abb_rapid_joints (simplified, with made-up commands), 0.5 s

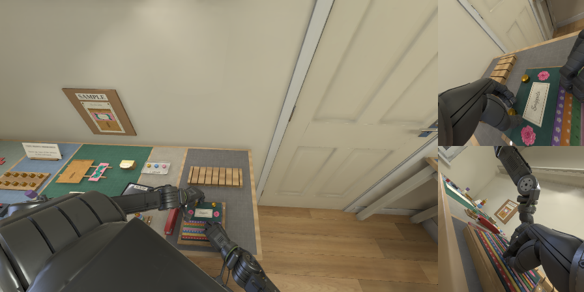R joints 11 9 -75 78 -24 7 37, 270 204 39, 17 62 -76, 20 73 65, 0, tips 8 35 102, 17 38 104, 3 42 107, -10 51 101, -23 40 92. L joints -25 56 -20 116 11 -38 45, 338 297 49, -1 -1 -100, -99 12 1, 23, tips 14 -21 105, 20 -57 105, 5 -57 106, -8 -34 55, -18 -33 49. Torso joints 868. Base. Head 33 46. Camera 118 45 739, 58 38 -72, 54 -84 0
T_ROB_R: MoveAbsJ [11.0,9.2,-75.0,77.8,-24.0,6.6,36.6], v10, fine, tool0;
T_ROB_R: g_MoveTo 0.0;
T_ROB_R: Set_thumb [8.0,34.7,101.9];
T_ROB_R: Set_index [16.8,38.5,104.2];
T_ROB_R: Set_middle [3.1,41.7,106.6];
T_ROB_R: Set_ring [-10.1,51.4,101.5];
T_ROB_R: Set_little [-23.4,39.8,91.6];
T_ROB_L: MoveAbsJ [-25.1,56.1,-19.7,116.2,11.3,-38.1,44.6], v10, fine, tool0;
T_ROB_L: g_MoveTo 23.1;
T_ROB_L: Set_thumb [13.8,-21.4,104.6];
T_ROB_L: Set_index [19.9,-56.7,105.4];
T_ROB_L: Set_middle [5.5,-57.5,105.6];
T_ROB_L: Set_ring [-8.4,-34.2,54.6];
T_ROB_L: Set_little [-17.9,-32.7,49.5];
Set_torso [867.8];
Set_base [0.0,0.0,0.0];
Set_head [32.8,46.0];

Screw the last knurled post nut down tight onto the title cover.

T_ROB_R: MoveAbsJ [11.0,8.8,-74.8,76.9,-24.0,6.9,36.5], v10, fine, tool0;
T_ROB_R: Set_thumb [7.8,32.3,102.2];
T_ROB_R: Set_index [16.6,37.2,103.1];
T_ROB_R: Set_middle [3.6,37.7,104.6];
T_ROB_R: Set_ring [-10.1,50.6,101.4];
T_ROB_R: Set_little [-23.3,40.2,91.6];
T_ROB_L: MoveAbsJ [-28.4,47.9,-13.6,117.8,4.2,-46.6,50.4], v80, fine, tool0;
T_ROB_L: g_MoveTo 11.2;
T_ROB_L: Set_thumb [13.3,-30.3,103.3];
T_ROB_L: Set_index [19.5,-51.4,104.9];
T_ROB_L: Set_middle [5.5,-51.6,104.5];
T_ROB_L: Set_ring [-8.4,-34.2,54.7];
T_ROB_L: Set_little [-17.4,-32.7,49.1];
